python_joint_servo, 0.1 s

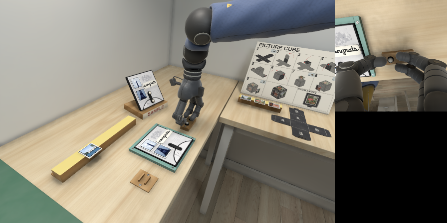R joints 0 131 -16 98 -69 38 -143, 524 -789 30, -1 0 -100, -46 -89 1, 19, tips 0 -21 158, 15 20 160, -15 20 160. Torso joints 314. Base. Camera 517 -213 415, 12 -84 -52, -98 -18 7
arm.servo_j([-0.003, 2.279, -0.274, 1.710, -1.200, 0.657, -2.495])
arm.gripper.move(0.019)
arm.move_thumb(0.000, -0.021, 0.158)
arm.move_index(0.015, 0.020, 0.160)
arm.move_middle(-0.015, 0.020, 0.160)
torso.move(0.314)
base.move(0.000, 0.000, 0.000)

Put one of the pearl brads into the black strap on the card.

arm.servo_j([-0.006, 2.271, -0.274, 1.715, -1.195, 0.647, -2.488])
arm.move_thumb(0.000, -0.022, 0.159)
arm.move_index(0.015, 0.021, 0.161)
arm.move_middle(-0.015, 0.020, 0.161)
base.move(0.000, 0.000, -0.001)
